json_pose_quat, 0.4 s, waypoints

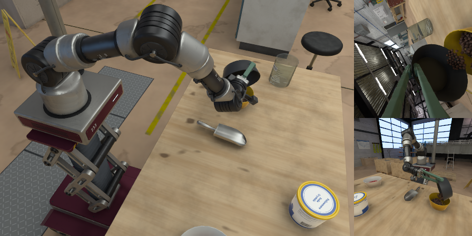R 646 364 204, 18 97 -13, -27 -8 -96, 2. Camera 623 -498 811, -21 63 -75, 95 32 0
{"arm": {"position": [0.646, 0.364, 0.204], "rotation": [0.659, -0.734, 0.164, 0.021], "gripper": 0.002}}

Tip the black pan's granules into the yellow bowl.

{"arm": {"position": [0.651, 0.343, 0.198], "rotation": [0.702, -0.681, 0.207, 0.028], "gripper": 0.000}}
